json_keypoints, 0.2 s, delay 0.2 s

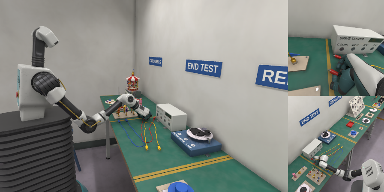R 658 -273 805, 32 28 -90, 66 -75 0, 12, tips 17 28 106, 18 66 108, 6 43 75, -10 40 66, -21 39 59. Base. Camera -118 -1174 1281, 63 74 -25, 77 -64 3
{"arm": {"points": [619.0, -307.1, 913.0, 647.4, -261.0, 804.7, 668.2, -284.9, 804.7], "thumb": [17.5, 28.1, 106.2], "index": [17.8, 66.3, 107.7], "middle": [6.0, 43.1, 74.7], "ring": [-10.0, 40.2, 66.2], "little": [-21.1, 39.1, 59.4]}, "base": [0.0, 0.0, 0.000]}

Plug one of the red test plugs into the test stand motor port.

{"arm": {"points": [618.9, -307.4, 903.6, 647.3, -261.2, 795.4, 668.3, -285.4, 795.3], "thumb": [17.5, 27.5, 106.8], "index": [17.7, 66.3, 107.8], "middle": [6.0, 43.2, 74.8], "ring": [-10.1, 39.6, 65.9], "little": [-20.8, 39.0, 59.3]}, "base": [-0.1, 0.0, 0.000]}
